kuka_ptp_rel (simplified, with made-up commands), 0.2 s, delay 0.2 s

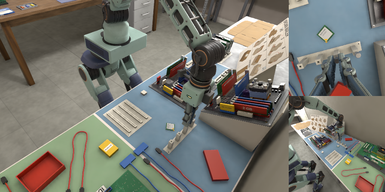R joints 22 44 11 81 -9 56 -8, 594 -145 79, 1 0 -100, 0 100 0, 10. Torso joints 311. Base. Camera 771 -612 630, -47 55 -69, 73 68 5

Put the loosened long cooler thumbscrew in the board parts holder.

GRIP(25.0)
